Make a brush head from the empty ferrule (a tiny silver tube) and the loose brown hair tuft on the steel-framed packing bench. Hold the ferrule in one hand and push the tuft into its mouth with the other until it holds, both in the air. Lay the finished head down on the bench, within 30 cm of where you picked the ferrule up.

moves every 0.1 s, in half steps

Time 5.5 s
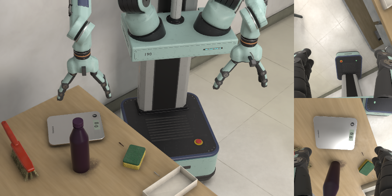C540 R453794609500600500598500520152t500408677i515590678m485590678e450691692 L599777612500600500402500480152t500592677i515409678m485409678e616690697

hold
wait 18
R506502498500506500500t500504500i500497500m500497500 L498502498500504502500t500496500i500504500m500504500
R510504494500514500500t500507500i500493500m500493500 L494504498498508506500t500493500i500508500m500508500
R519506489500524500500t500510500i500490500m500490500 L490510496496514510500t500490500i500510500m500510500
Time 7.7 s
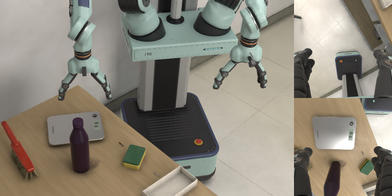C540 R454795609500600500599500515152t500412677i515587679m485587679e450691691 L598777611498600500401498483152t500588677i515414678m485414678e617690697

R527508485500532500500t500510500i500489500m500489500 L486512493493518512500t500489500i500510500m500510500
R535512480500542500500t500509500i500490500m500490500 L482516489491524516500t500490500i500510500m500510500
R541516476500552502500t500508500i500489500m500489500 L477520487489528518500t500492500i500511500m500511500
R547518472500560502500t500506499i500490499m500490499 L475526485485534521500t500494500i500511500m500511500
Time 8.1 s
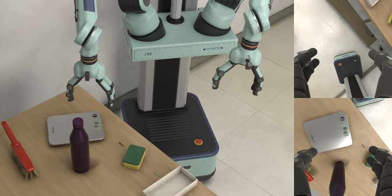C540 R460797605500600500599500485127t500424677i515573679m485574679e453693686 L594781609488599495401487500127t500576677i515426678m485426678e622691697

R553518470500564500500t500506499i500490499m500490499 L471530485481540525500t500495500i500511500m500511500
R553520468498568500500t500506500i500490500m500490500 L469530483479542527500t500494500i500511500m500511500
R553520468498568502500t500507500i500489500m500489500 L465532480475542527500t500493500i500511500m500511500
R555522468498568502500t500508500i500488500m500488500 L463534480471542525500t500492500i500511500m500511500
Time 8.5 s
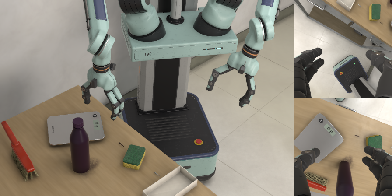C540 R470801599499600500584501446110t500430677i515563678m485563678e459696678 L588786606470595489407474527109t500570677i515438678m485438678e631695696

R555522470500568500500t500509500i500488500m500488500 L465534480469542525500t500492500i500511500m500511500
R553522470498570500500t500509500i500488499m500488499 L465532482467542525500t500491500i500512500m500512500
R553522468498570500500t500509500i500488494m500488494 L465534480465540524500t500491500i500512500m500512500
R553524470498568500500t500509500i500488489m500488489 L465534480463538522500t500491500i500512500m500512500
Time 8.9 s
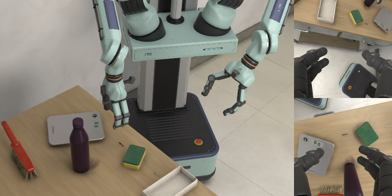C540 R483806592499600500542501409082t500442677i515546676m485546676e467700671 L578793601448583480428470563083t500559677i515453678m485453678e643703693

R551526470498568500500t500509500i500489485m500489485e536524466 L465536480461536522500t500491500i500512500m500512500
R551526470498568502500t500509498i500490488m500490488e537526468 L463534480459534520500t500491500i500512500m500512500
R551524468498568502500t500510492i500490492m500490492 L463536480455532520500t500490500i500512500m500512500
R553526470498568500500t500511488i500490497m500490497 L463536482455530520500t500489500i500512500m500512500
